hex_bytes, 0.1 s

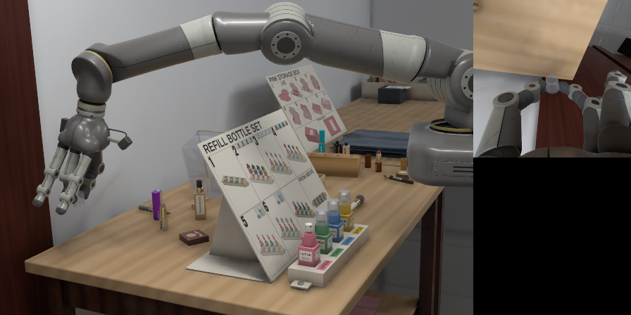R -359 408 1415, -23 97 3, -35 -5 -94, 19, tips 0 -22 175, 30 108 170, 0 21 177, -30 103 174. Base. Camera 543, -1 24 97, 100 3 0

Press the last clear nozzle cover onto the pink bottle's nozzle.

81D85C6F57DE81B785F8D800800800800800800800800800800800800800800800
